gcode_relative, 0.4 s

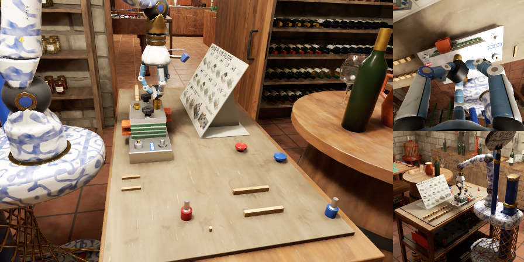R 407 104 187, -1 1 -100, -75 -67 0, 23, tips 0 -16 146, 21 11 146, -15 11 145. Base. Camera 324 -760 479, 22 86 -45, 97 -23 4

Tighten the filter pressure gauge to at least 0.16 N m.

G91 G1 X0.5 Y-0.7 Z0.0 A-0.3 B-0.4 C-2.7 S7.7
M100 (thumb) -0.5 -11.5 8.0
M100 (index) 11.1 9.0 9.0
M100 (middle) -4.9 11.4 5.7
